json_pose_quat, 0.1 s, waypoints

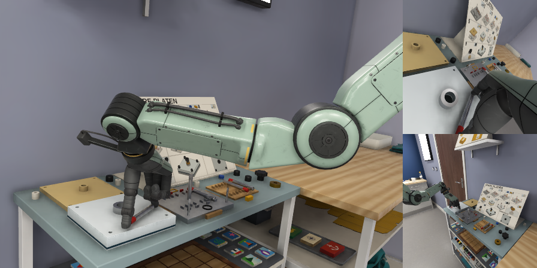R 618 288 46, 0 0 -100, 48 -88 0, 76, tips 19 -10 148, 19 118 150, 8 52 88, -13 48 79. Base. Camera -4 691 377, 73 -66 -19, -65 -75 9
{"arm": {"position": [0.618, 0.288, 0.046], "rotation": [0.001, -0.969, -0.246, -0.003], "gripper": 0.076, "thumb": [0.019, -0.010, 0.148], "index": [0.019, 0.118, 0.150], "middle": [0.008, 0.052, 0.088], "ring": [-0.013, 0.048, 0.079]}, "base": [0.000, 0.000, 0.000]}

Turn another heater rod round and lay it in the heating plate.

{"arm": {"position": [0.618, 0.288, 0.047], "gripper": 0.078, "thumb": [0.020, -0.010, 0.149], "index": [0.019, 0.122, 0.149], "middle": [0.008, 0.052, 0.089], "ring": [-0.013, 0.049, 0.078]}}
